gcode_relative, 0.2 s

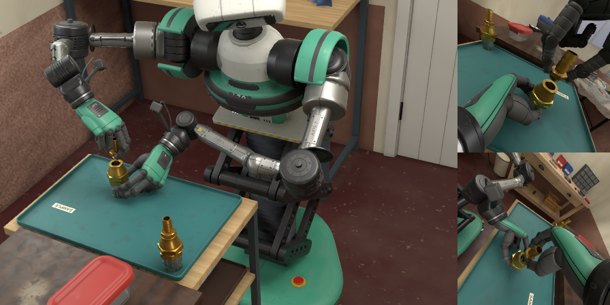R 491 -165 133, 0 0 -100, 9 100 0, 20, tips 15 29 124, 24 66 125, 6 63 124, -10 43 56, -22 42 51. L 488 -162 34, 47 -73 -50, -84 -54 1, 33, tips 15 -24 124, 24 -72 125, 6 -72 125, -10 -43 56, -22 -42 51. Base. Camera 1493 730 1019, -71 -41 -57, -47 88 -6

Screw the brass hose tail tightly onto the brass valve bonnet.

T1 G91 G1 X1.0 Y-1.6 Z-8.0 A0.0 B0.0 C0.0 S5.2
T2 G91 G1 X0.0 Y0.0 Z0.0 A0.0 B0.0 C0.0 S18.0
